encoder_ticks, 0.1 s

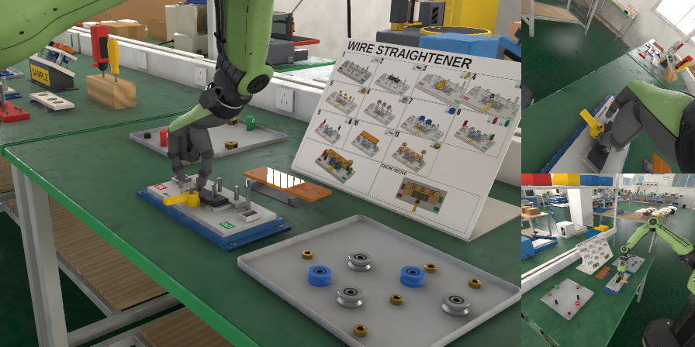R joints -42 128 100 32 81, 470 -326 75, -2 0 -100, 49 87 0, 18, tips 15 24 124, 16 70 126, 6 43 73, -10 40 66. Torso joints 592. Base. Camera -415 -567 423, 93 13 -35, 14 -99 1
1570,3500,3181,2413,2973,18,15,24,124,16,70,126,6,43,73,-10,40,66,592,0,0,2048

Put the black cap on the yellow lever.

1570,3498,3184,2410,2972,17,15,24,124,15,70,126,6,44,73,-10,40,65,620,0,0,2048
